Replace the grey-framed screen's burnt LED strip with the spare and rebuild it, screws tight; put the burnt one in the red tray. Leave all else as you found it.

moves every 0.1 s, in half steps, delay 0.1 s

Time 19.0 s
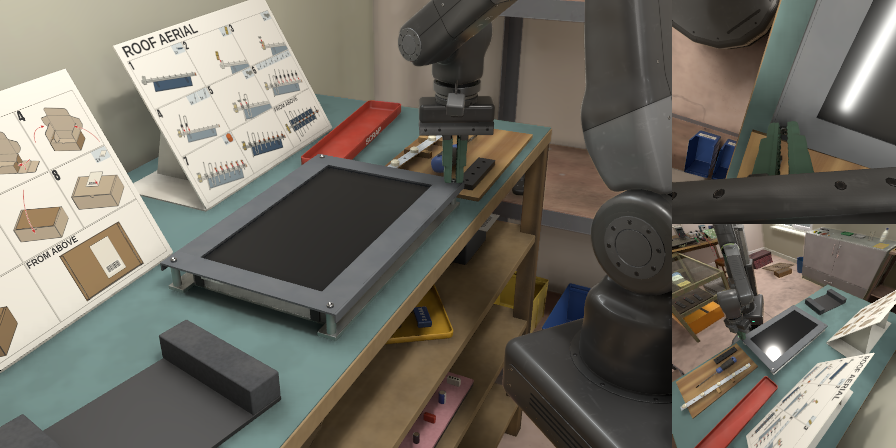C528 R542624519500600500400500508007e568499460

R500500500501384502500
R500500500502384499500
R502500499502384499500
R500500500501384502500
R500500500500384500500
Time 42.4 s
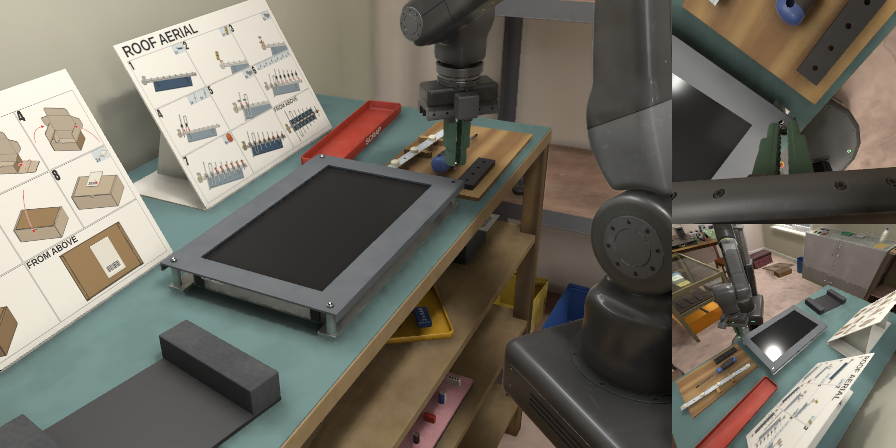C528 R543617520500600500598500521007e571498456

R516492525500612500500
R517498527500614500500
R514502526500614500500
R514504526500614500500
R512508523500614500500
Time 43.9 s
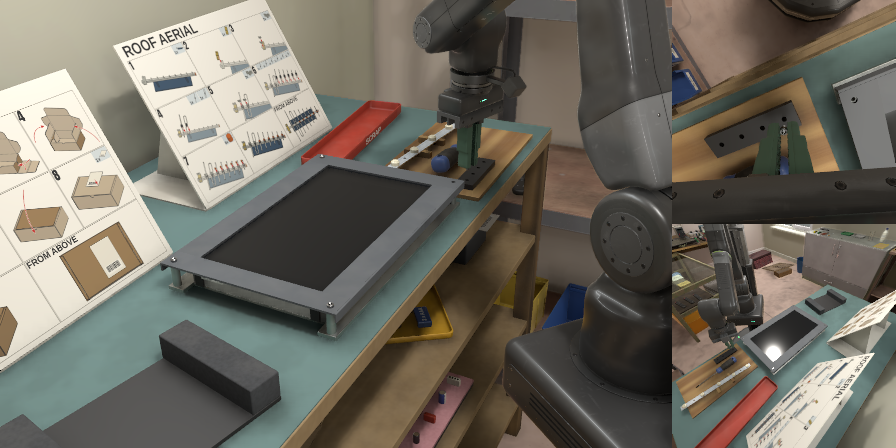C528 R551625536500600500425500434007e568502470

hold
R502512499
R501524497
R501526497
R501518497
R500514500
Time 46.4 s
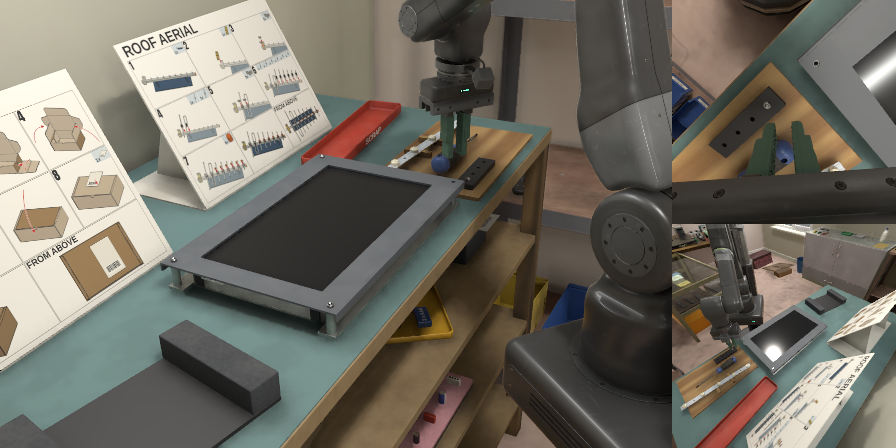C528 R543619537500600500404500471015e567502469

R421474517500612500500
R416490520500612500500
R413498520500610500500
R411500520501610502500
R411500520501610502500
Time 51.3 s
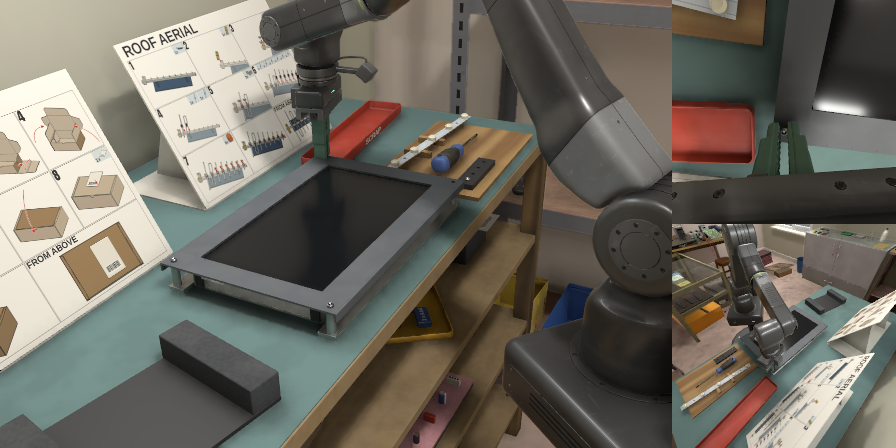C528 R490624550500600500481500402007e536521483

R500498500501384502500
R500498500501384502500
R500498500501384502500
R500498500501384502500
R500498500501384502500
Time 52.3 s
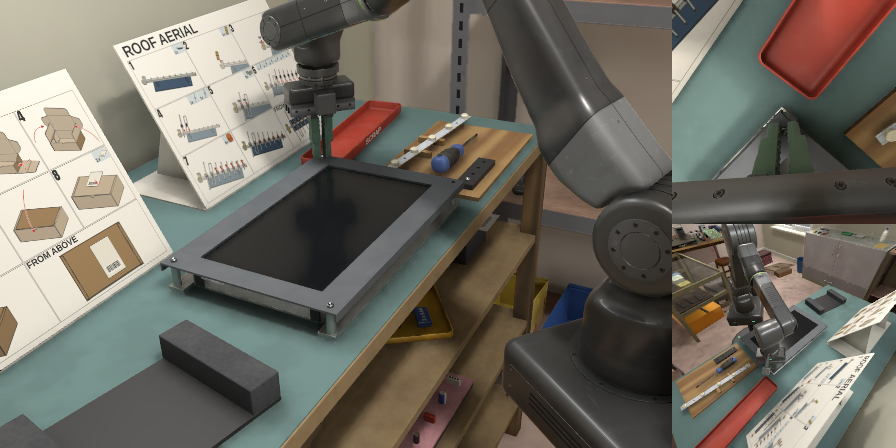C528 R490624550500600500593500537007e536521483

R502500499500464500508
hold
hold
hold
R502498499
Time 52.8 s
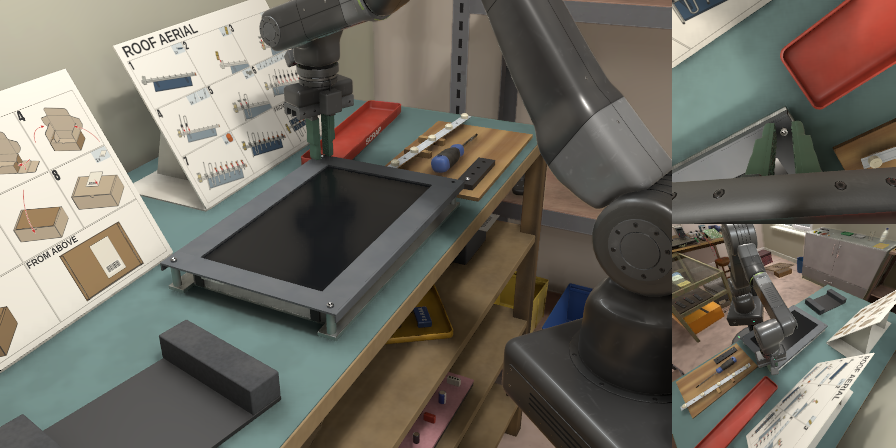C528 R490624550500600500582500557015e536521483

R502496499501508502500
R502496499500548500500
R502498499500592500500
R502500499500612500500
R504498498500614500500
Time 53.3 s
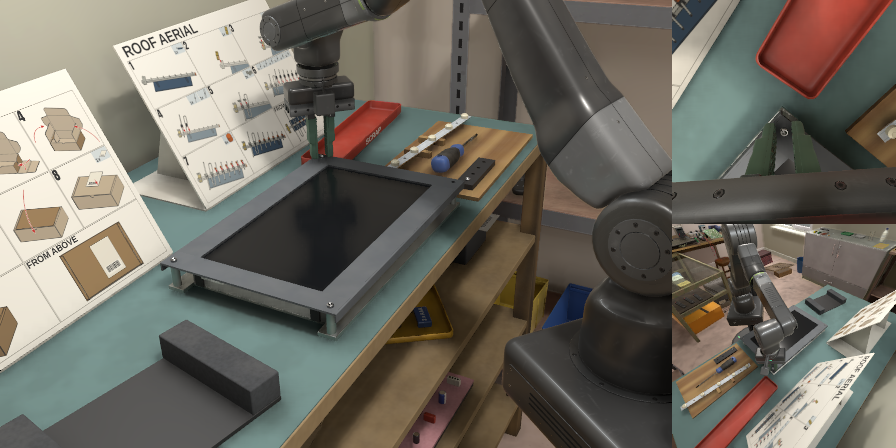C528 R490624550500600500599500515015e536521483

R504498498500616500500
R502498499500616500500
R501498497500616500500
R501498497500616500500
R502498499500616500500
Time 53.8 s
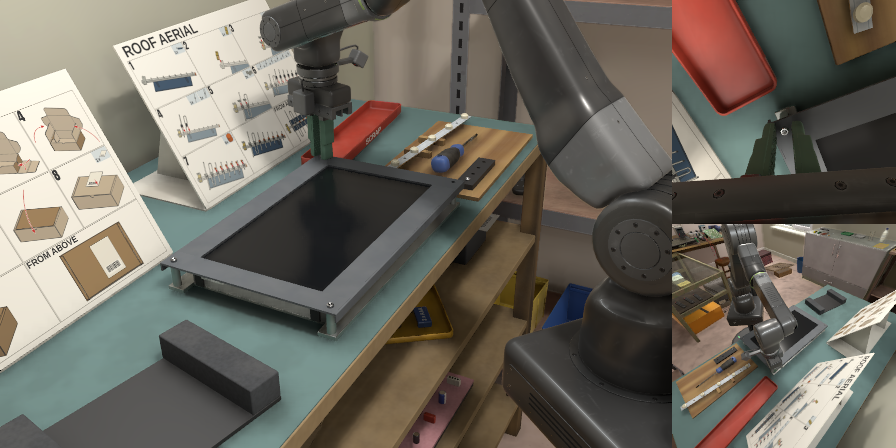C528 R490624550500600500559500419015e536521483

R502498499498616501500
R502498499498616501500
R502498499500618500500
R502500499500618500500
R502500499500616500500
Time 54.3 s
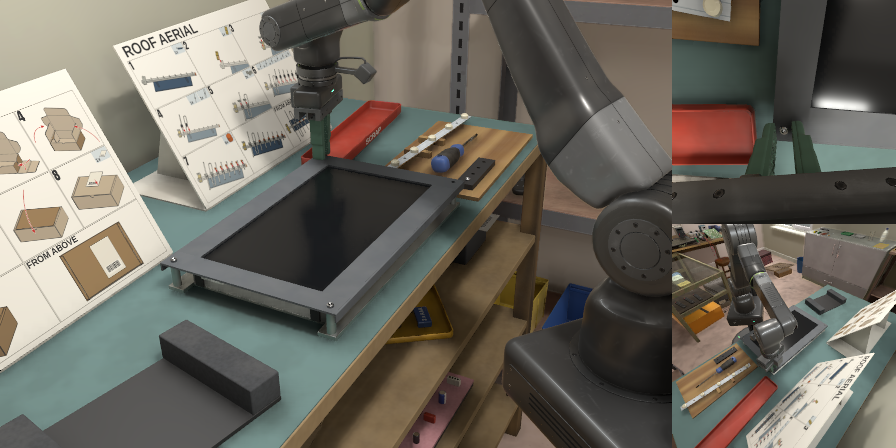C528 R490624550500600500455500411015e536521483

R503498501500616500500
R502498499500616500500
R504498498500616500500
R504498498501616502500
R502498499501616502500
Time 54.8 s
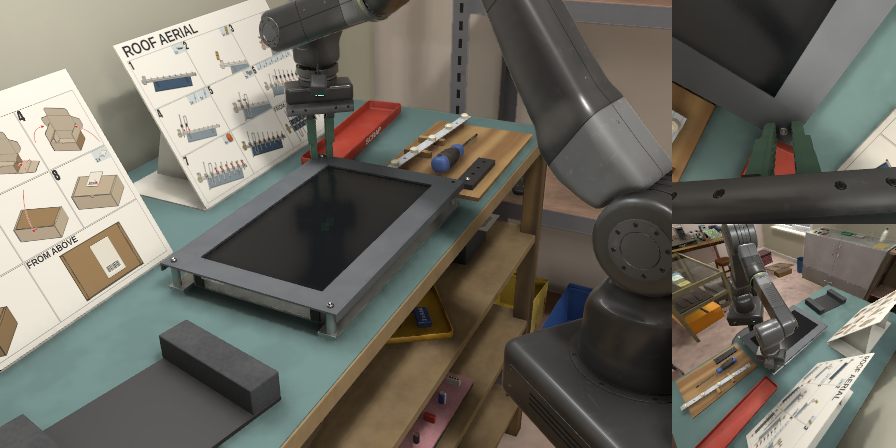C528 R490624550500600500400500498015e536521483

R502498499498616501500
R502498499498616501500
R502498499500616500500
R502498499500616500500
R502498499500616500500
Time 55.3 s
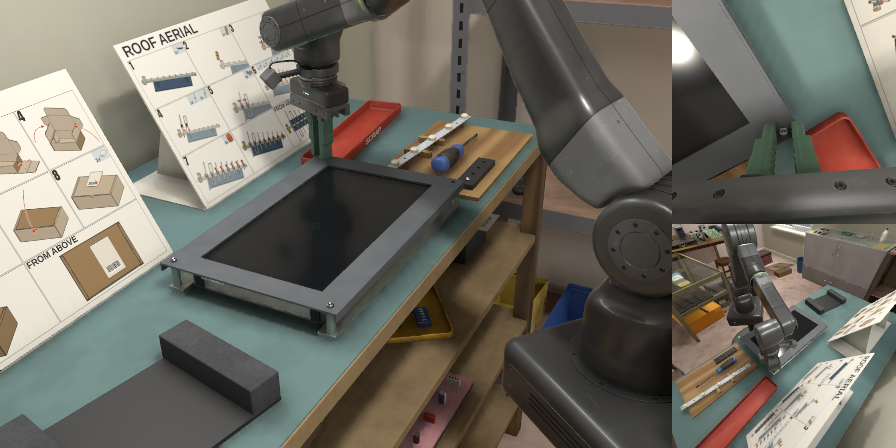C528 R490624550500600500452500588015e536521483

R502498499500616500500
R502498499501612502500
R502498499501592502500
R502498499500566500485
R502498499500536500500
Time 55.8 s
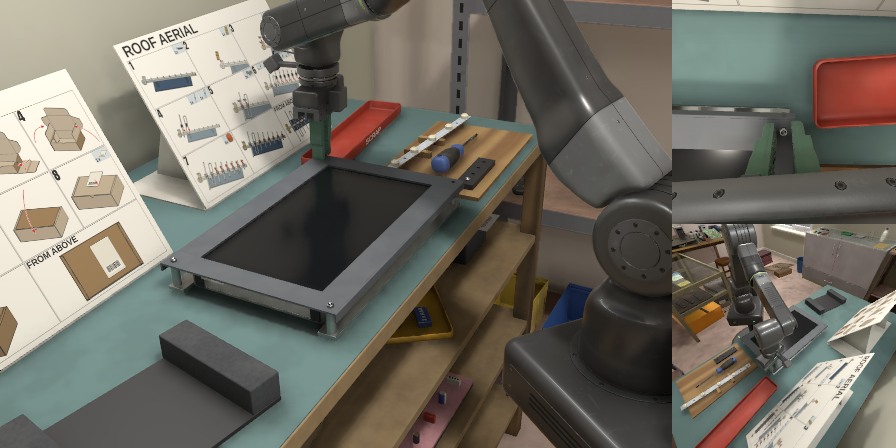C528 R490624550500600500545500589015e537521483

R502498499500512500500
hold
hold
hold
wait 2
R502500499500452500500
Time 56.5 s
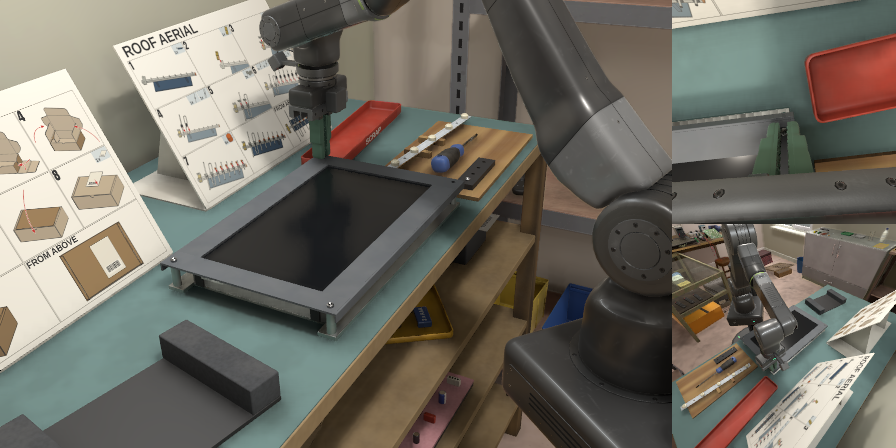C528 R490624550500600500554500584007e536521483

R502498499500404500500
R502498499500386500500
R502500499500384500500
R502500499500384500500
R503500501500384500500
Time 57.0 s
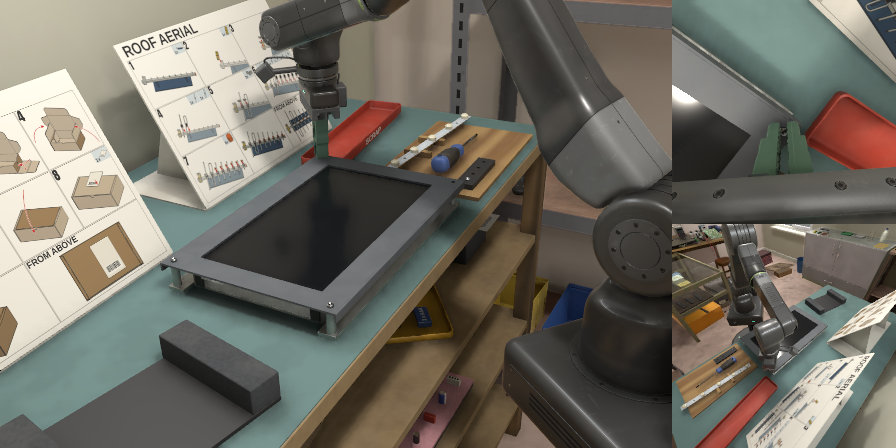C528 R490624550500600500468500595007e536521483

R503500501500384500500
R503500501501384502500
R503500501501384502500
R503500501503384501500
R501500502503382501500
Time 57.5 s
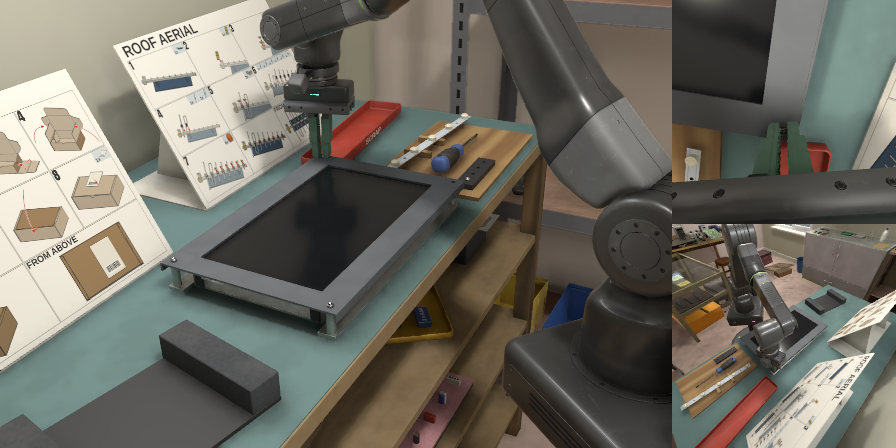C528 R490624550500600499401500516007e536521483

R501500502502382499500
R501500502502384499500
R501500502503384501500
R500500500501384502500
R500500500501384502500
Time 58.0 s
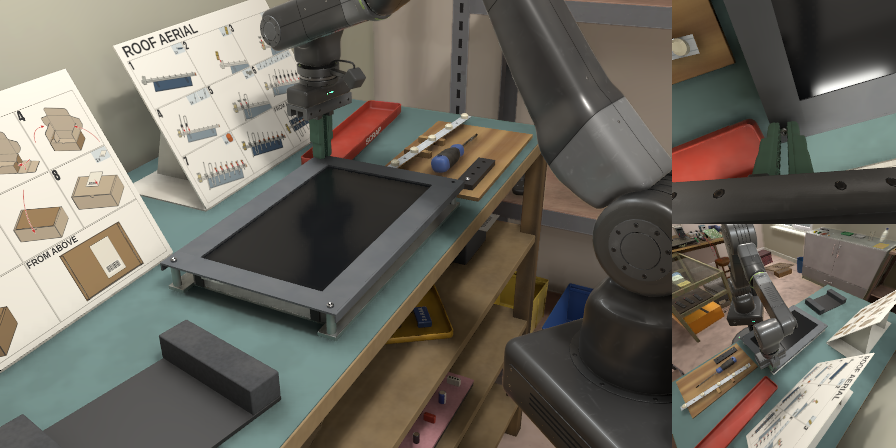C528 R490624550500600500441500419007e536521483

R500500500503384501500
R500500500503384501500
R500500500500384500500
R500500500500384500500
R500500500501384502500
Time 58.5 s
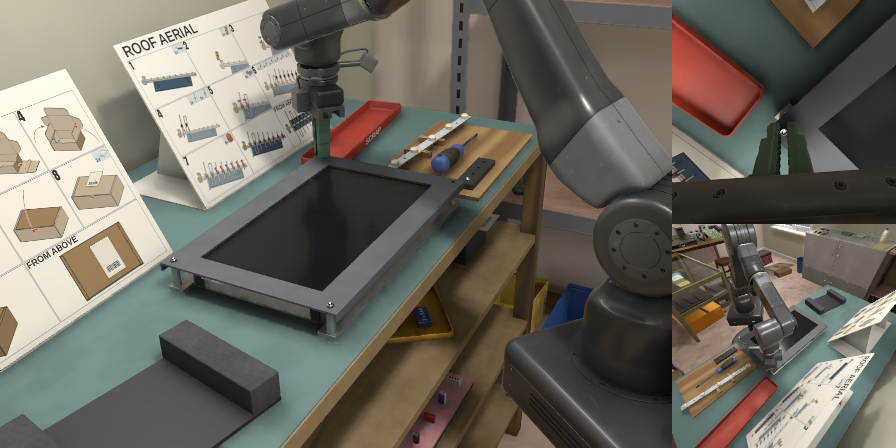C528 R490624550500600500544499410007e536521483

R499500498501384502500
R499500498503384501500
R499500498503382501500
R501500497500382500500
R501500497500388500500
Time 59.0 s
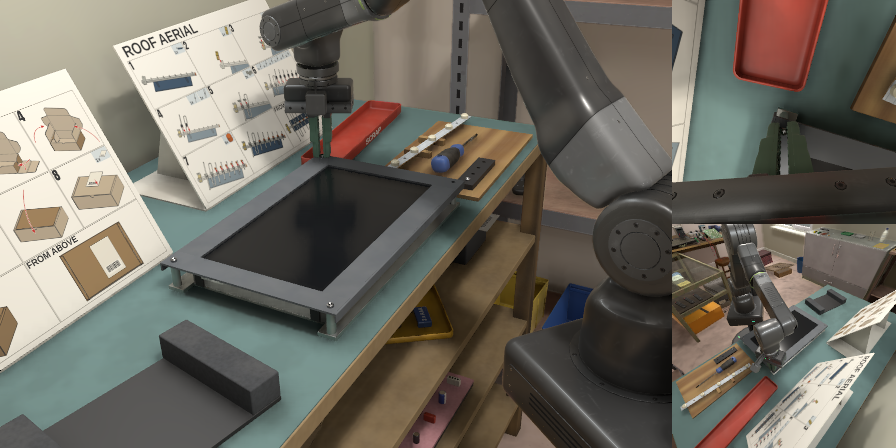C528 R490624550500600500600500499007e536521483

R501500497500408500500
R501500497500434500510
R502500499500464500508
hold
hold
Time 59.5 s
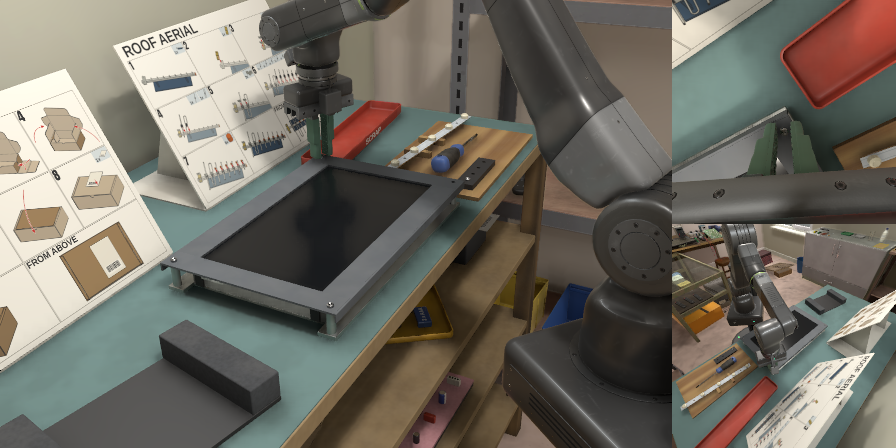C528 R490624550500600500582500558017e536521483

R502498499500508500500
R502498499498548501500
R502498499499592503500
R504498498501614502500
R504496498500616500500
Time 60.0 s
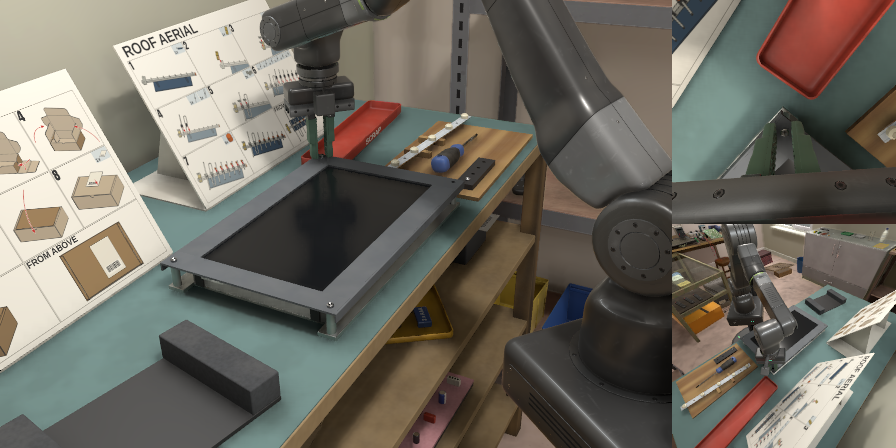C528 R490624550499600500599501515015e536521483

R502498499500616500500
R502498499500616500500
R501498497500616500500
R502498499498616501500
R502500499498616501500
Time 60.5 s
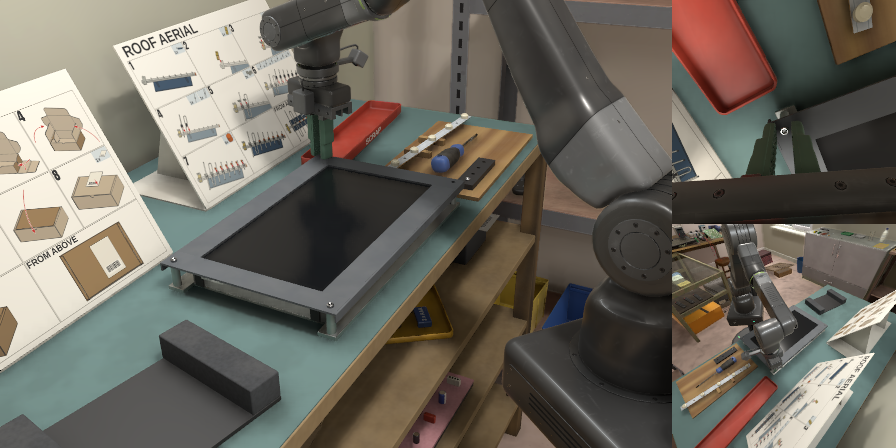C528 R490624550500600500559500419015e537520483

R502500499500616500500
R502498499500616500500
R502498499500618500500
R502498499498618501500
R502498499498616501500
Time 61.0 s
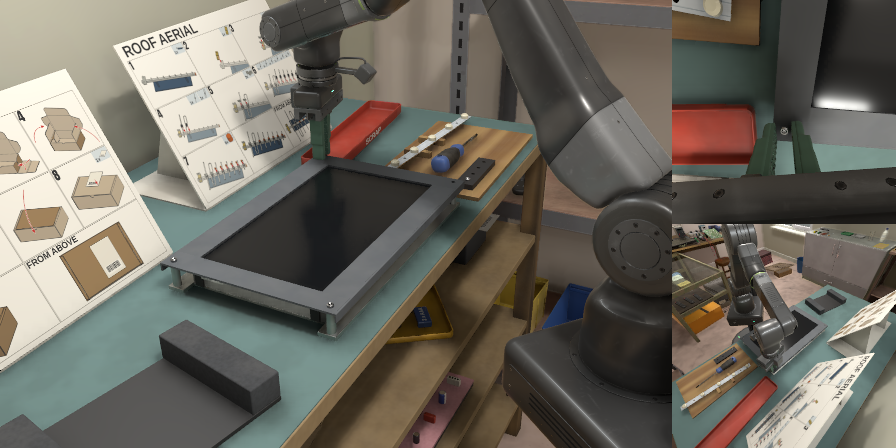C528 R490624550500600500455500411015e536521483

R504498498500616500500
R504498498500616500500
R502498499500616500500
R502498499500616500500
R502498499500616500500
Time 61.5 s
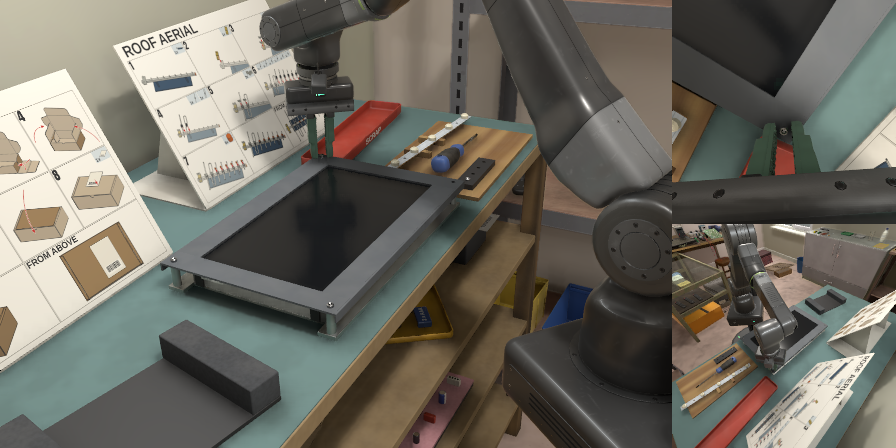C528 R490624550500600500401500488015e536521483

R502498499501616502500
R502498499501616502500
R502498499498616501500
R502498499498616501500
R502498499500616500500
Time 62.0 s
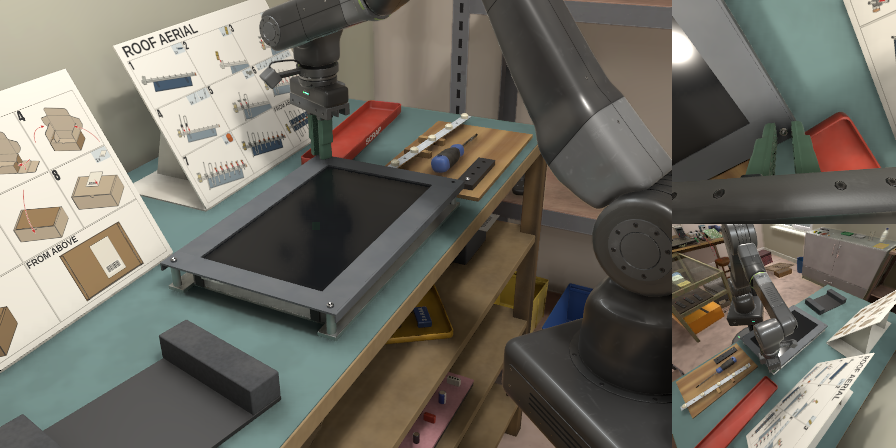C528 R490624550500600500452500588015e536521483

R502498499500616500500
R502498499500612500500
R502498499500592500500
R502498499500566500485
R502498499501536502500
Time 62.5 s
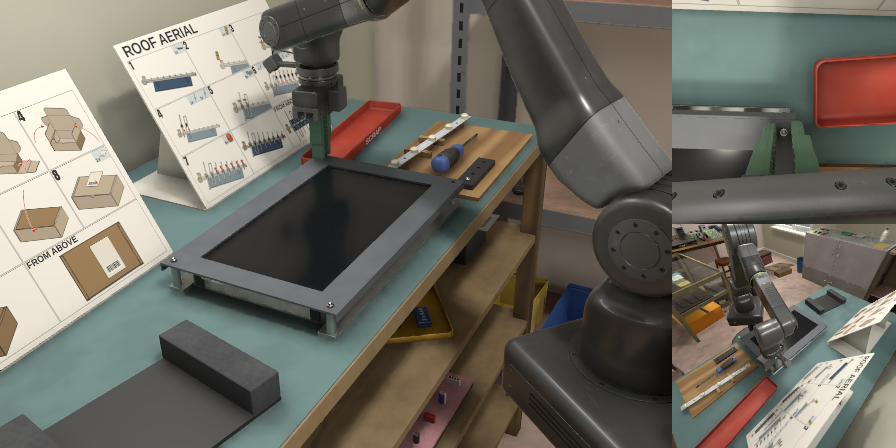C528 R490624550500600500545500589015e536521483

hold
R504498498500502500500
hold
hold
hold
hold
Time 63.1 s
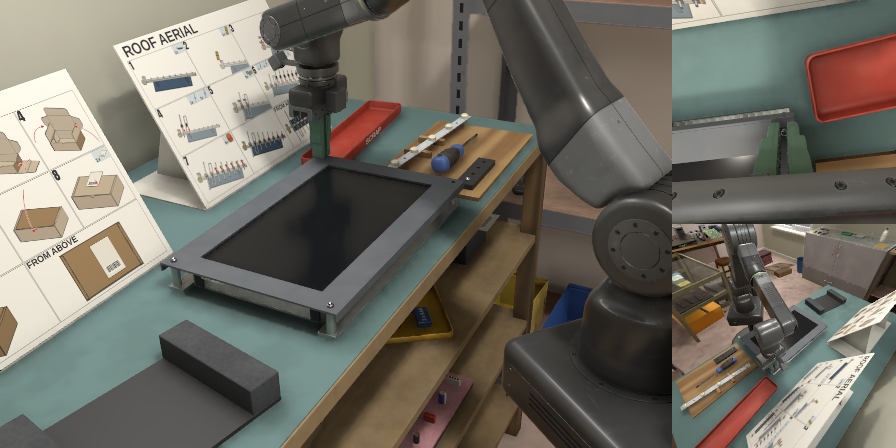C528 R490624550500600500554500584006e536521483

R504500498500450500500
R504500498500402500500
R504500498500384500500
R503500501500384500500
R503500501502384499500
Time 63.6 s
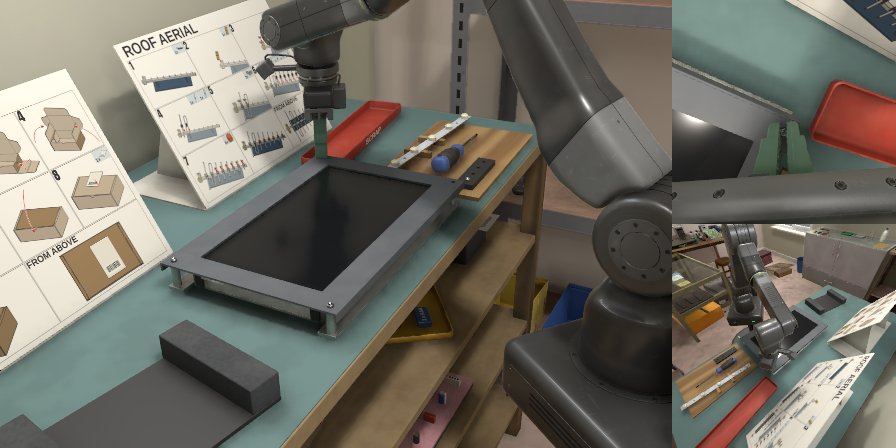C528 R490624550500600500489500599006e536521483

R503500501502384499500
R503500501502384499500
R503500501500384500500
R503500501500384500500
R503500501503384501500
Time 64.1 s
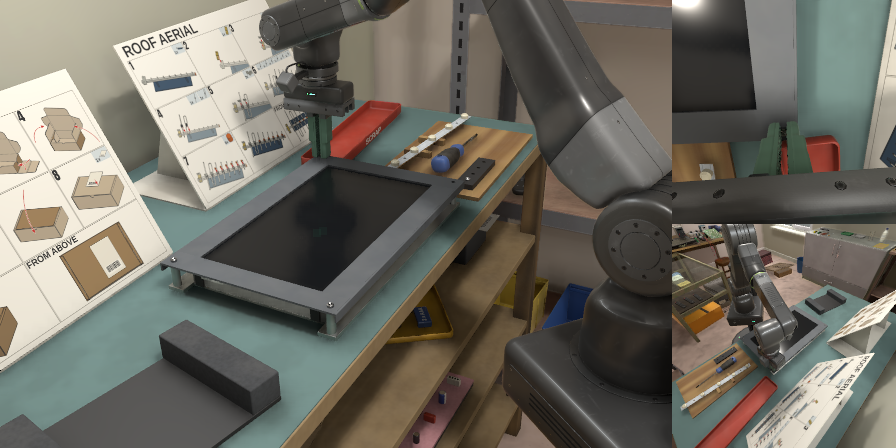C528 R490624550500600499407500537006e536521483

R501500502503382501500
R501500502501382502500
R501500502500384500500
R501500502503384501500
R501500502503384501500
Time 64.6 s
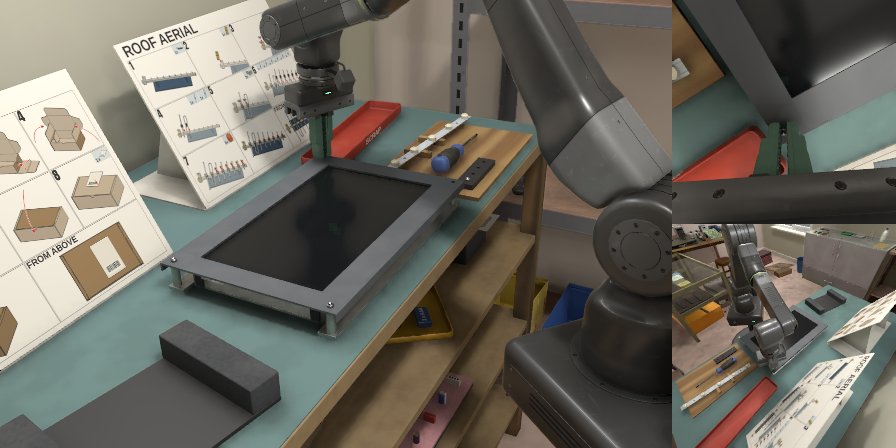C528 R490623550500600499425500434006e536521483

R501500502501384502500
R501500502500384500500
R500500500501384502500
R500500500501384502500
R500500500501384502500
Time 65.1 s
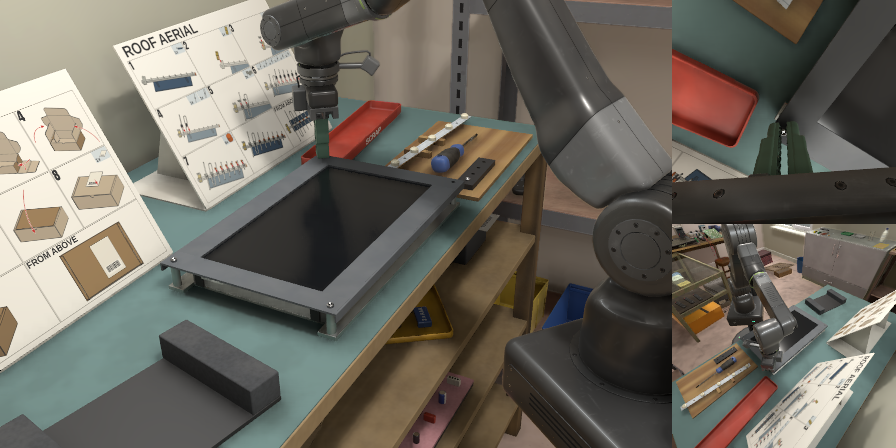C528 R490623550500600500524500403006e537521483

R500500500500384500500
R500500500502384499500
R499500498501384502500
R499500498501384502500
R499500498500382500500
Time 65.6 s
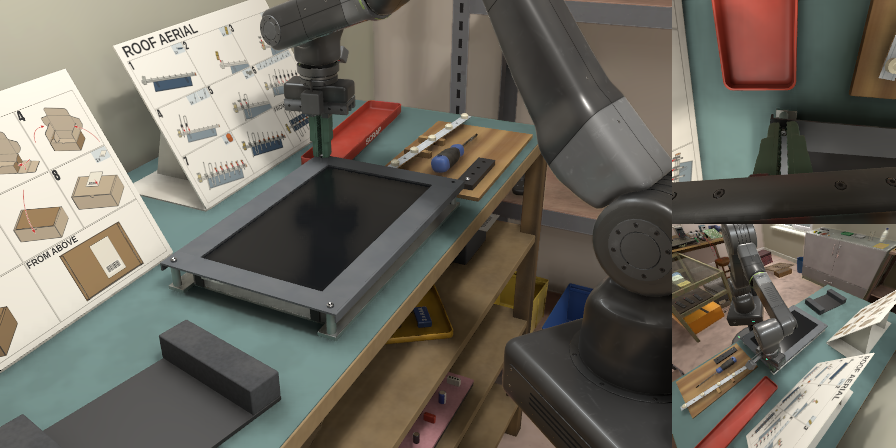C528 R490623550500600500597500476006e536521483

R501500497500386500500
R501500497500408500500
R501500497500434500510
R501500497501464502509
hold
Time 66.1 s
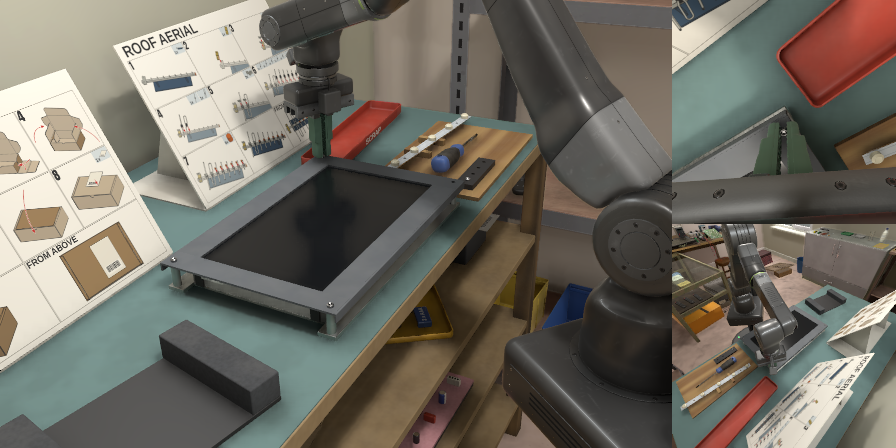C528 R490623550500600500583500556007e536521483

R502498499
R502496499500508500500
R502498499500548500500
R502498499500592500500
R502498499498614501500
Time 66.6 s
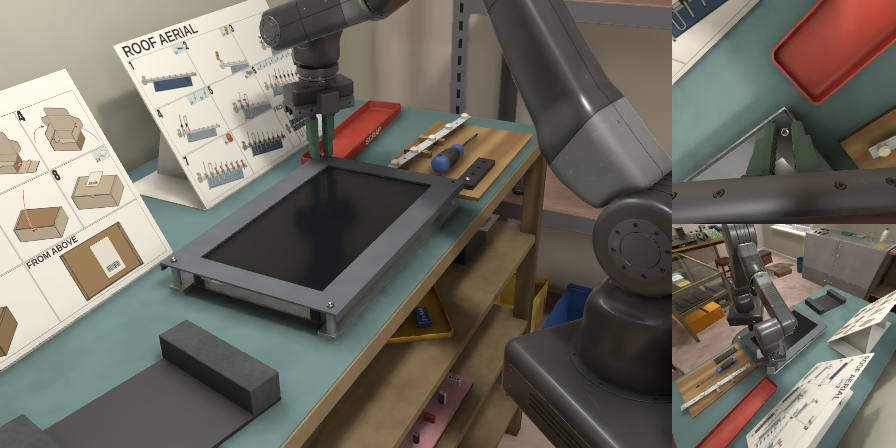C528 R490624550500600500593500536015e536521483

R502498499498616501500
R504498498500616500500
R502498499500616500500
R502498499500616500500
R502500499500616500500
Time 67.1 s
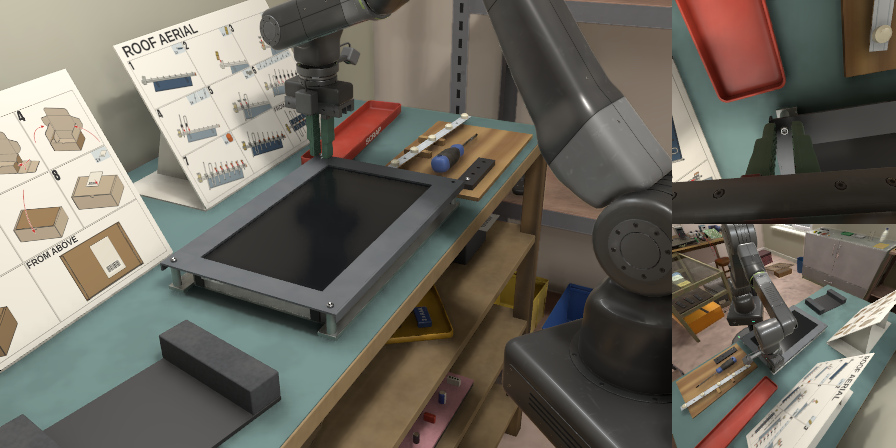C528 R490623550500600500575500434015e537520483

R502498499500616500500
R502498499500616500500
R504498498498616501500
R504498498498616501500
R502498499500618500500
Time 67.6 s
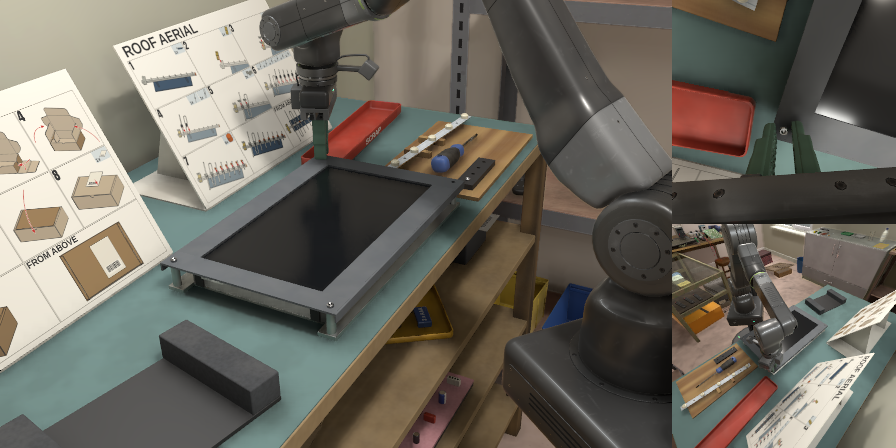C528 R490624550500600500476500403015e536521483

R502498499500616500500
R502500499500616500500
R502498499500616500500
R502498499500616500500
R502498499501616502500
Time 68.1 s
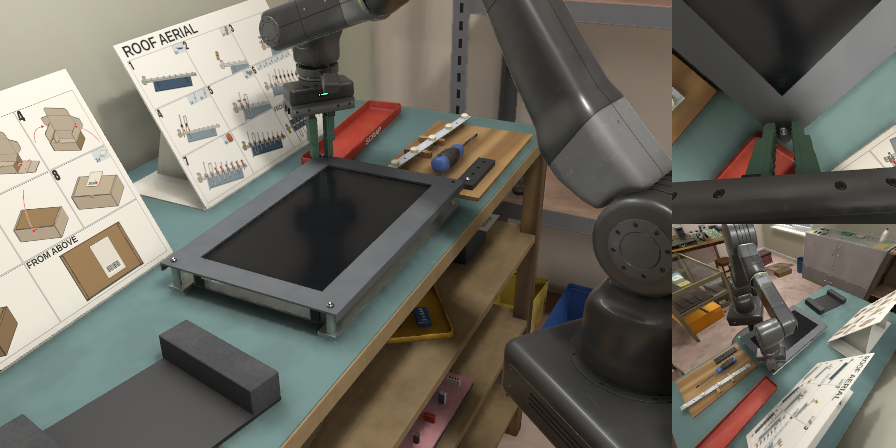C528 R490624550500600500403500476015e536521483

R502498499501616502500
R502498499498616501500
R502498499498616501500
R502498499500618500500
R502498499500616500500
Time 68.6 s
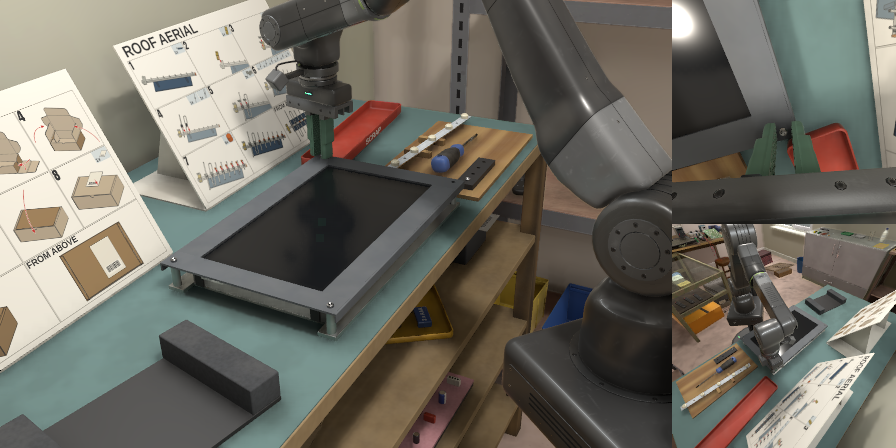C528 R490624550500600500434500575015e536521483

R502498499500616500500
R504498498500616500500
R502498499500612500500
R502498499501592502500
R502500499501566502485
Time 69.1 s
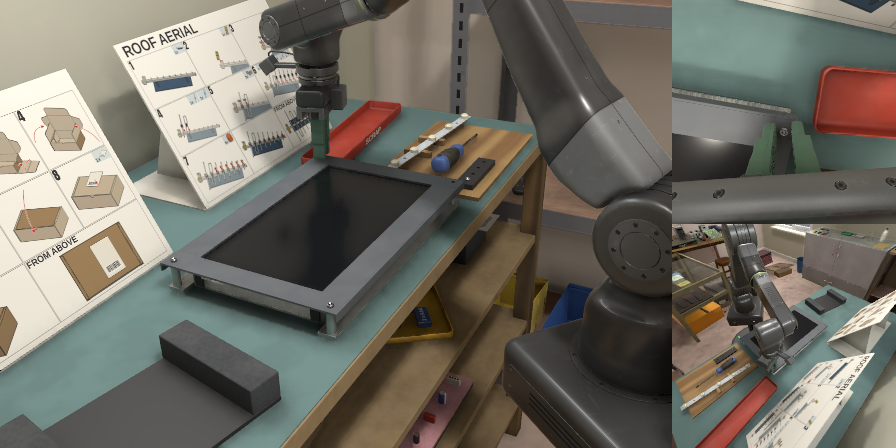C528 R490623550500600500534500594015e536521483

R502498499500536500500
hold
hold
hold
hold
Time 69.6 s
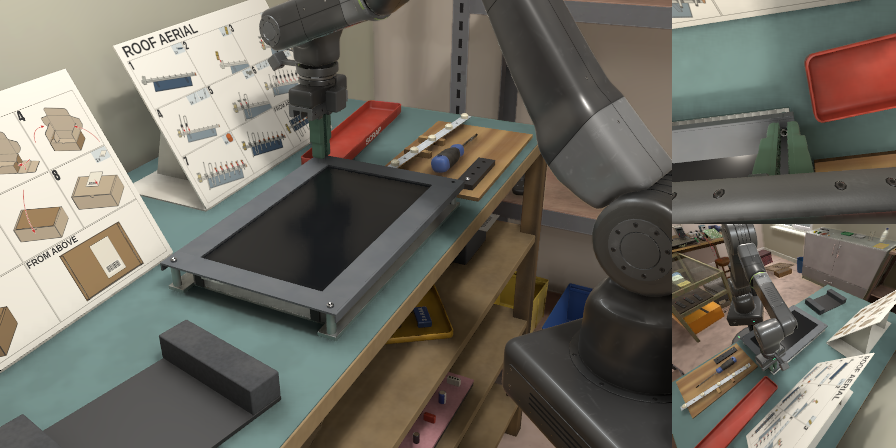C528 R490623550500600500554500584007e536521483

hold
hold
R504498498500452500500
R504498498500404500500
R504498498500386500500
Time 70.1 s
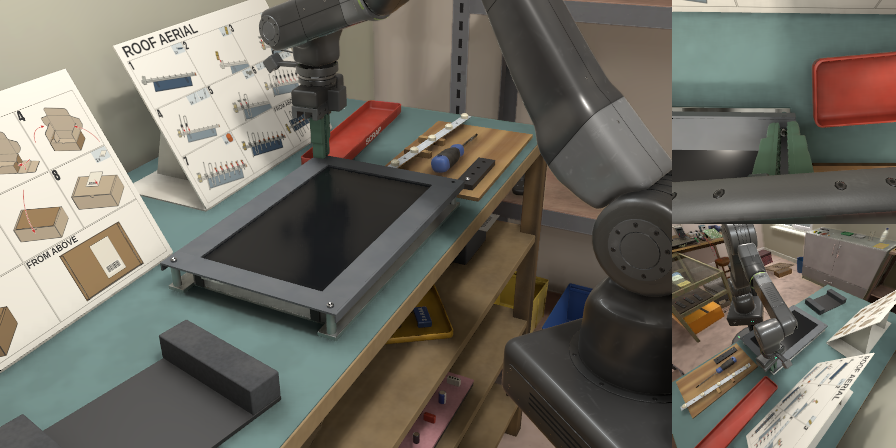C528 R490623550500600500532500595007e536521483

R502498499501384502500
R502498499501384502500
R503498501500384500500
R503498501500384500500
R503498501503384501500
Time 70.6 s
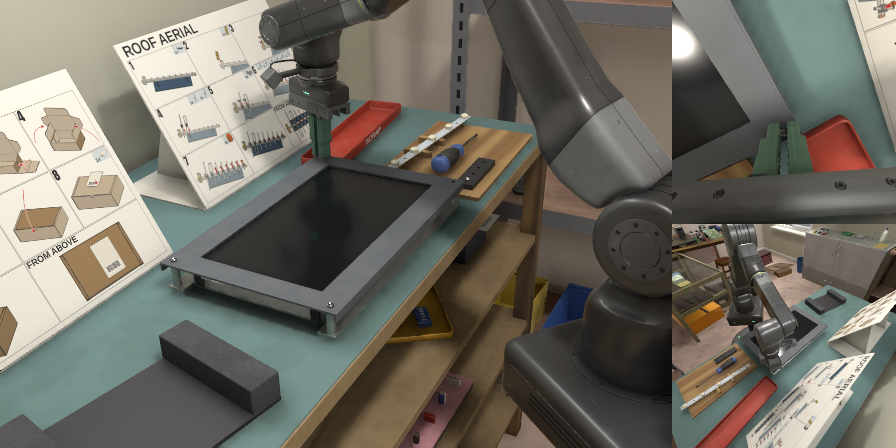C528 R490623550500600499431501572007e536521483

R503498501503384501500
R503498501500384500500
R501498502500384500500
R501498502501382502500
R501498502501382502500
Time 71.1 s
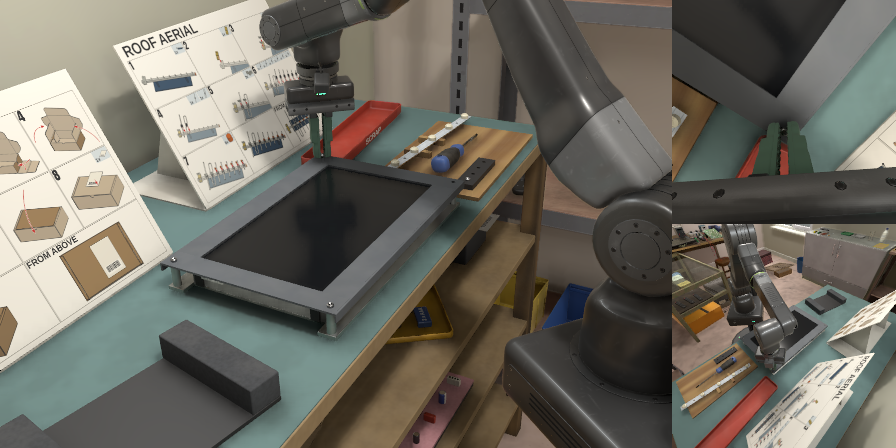C528 R490623550500600499404500472007e536521483

R501498502503384501500
R500498500503384501500
R500498500501384502500
R500498500501384502500
R500498500501384502500
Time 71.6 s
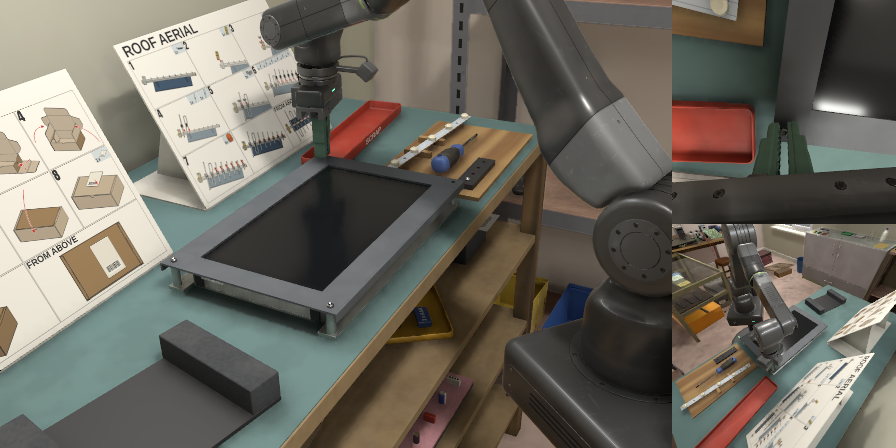C528 R490623550500600500470500405007e537521483

R500498500501384502500
R500498500501384502500
R499498498501384502500
R499498498501384502500
R499498498501384502500
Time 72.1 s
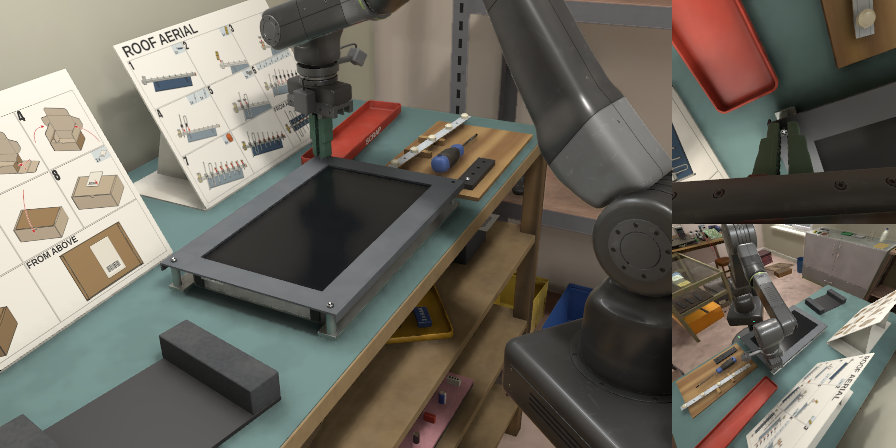C528 R490623550500600500578500438007e536521483

R501498497501384502500
R501498497500384500500
R501498497500388500500
R501498497500408500500
R501498497500432500510
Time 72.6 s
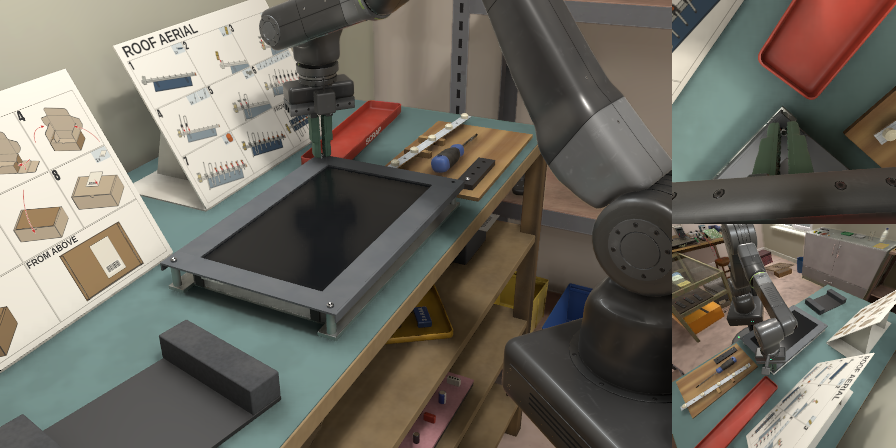C528 R490623550500600500593500537007e536521483

R501498497500464500508
hold
R504500498500498500500
R504500500500508500500
R503498501501550502500
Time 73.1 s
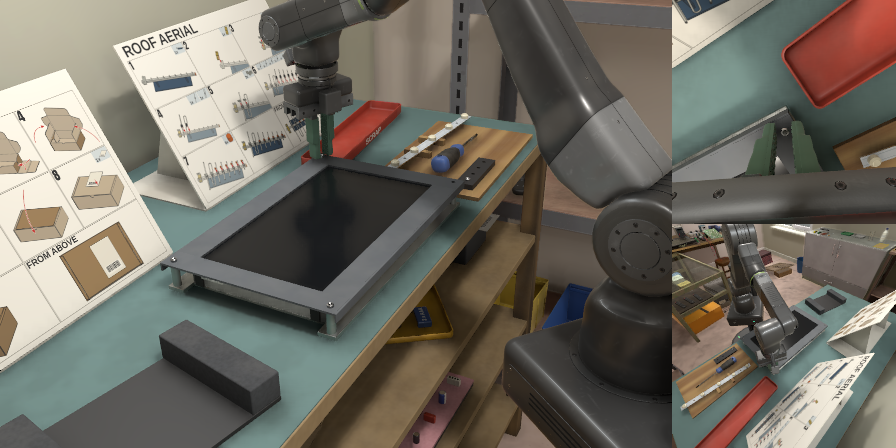C528 R490623550500600500582500557015e536521483

R502498499499592503500
R502498499498612501500
R502498499500616500500
R502498499500616500500
R502498499500616500500
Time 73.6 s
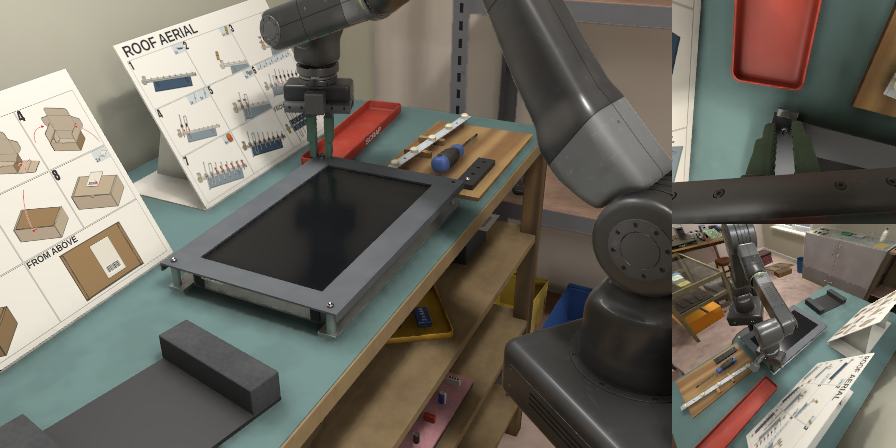C528 R490623550500600500596500472015e537521483

R502498499500616500500
R501498497500616500500
R504498498498616501500
R502498499498616501500
R502498499500616500500
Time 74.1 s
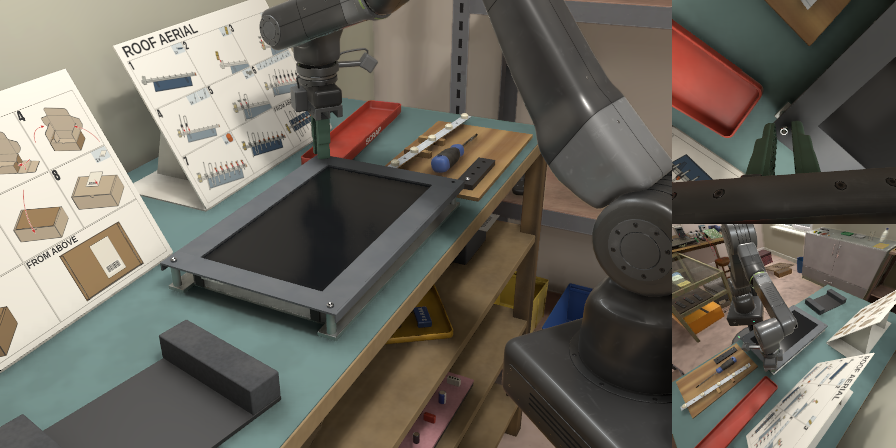C528 R490623550500600500530500405015e537520483

R502498499500616500500
R502498499500616500500
R502498499500616500500
R502498499500616500500
R502498499500618500500
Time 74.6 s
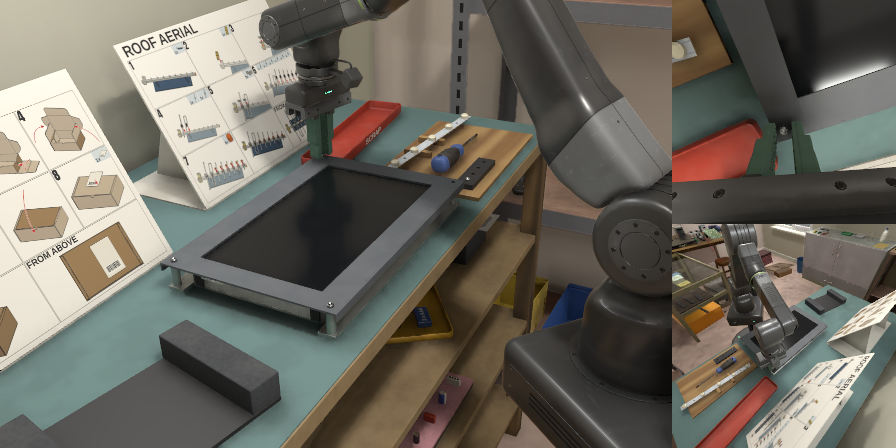C528 R490623550500600500422500437015e536521483

R502498499501618502500
R502498499501616502500
R504498498498616501500
R504500498498616501500
R502500499500616500500
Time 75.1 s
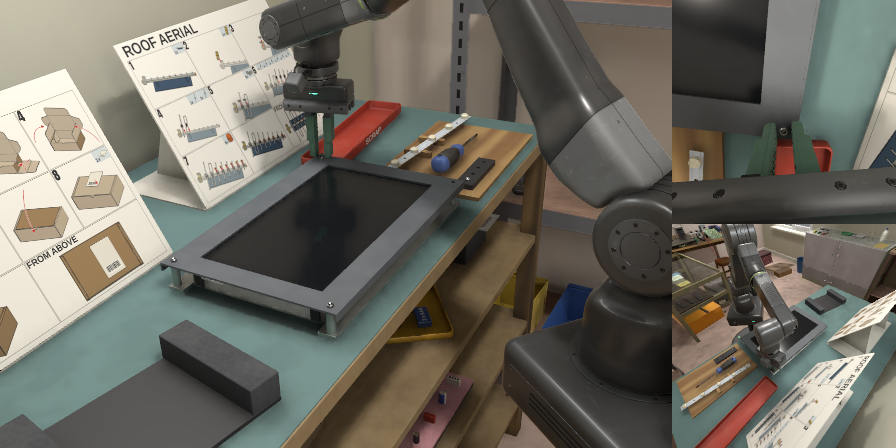C528 R490623550500600500409500541015e536521483

R502498499500616500500
R502498499500616500500
R502498499501616502500
R502498499501616502500
R502498499500612500500
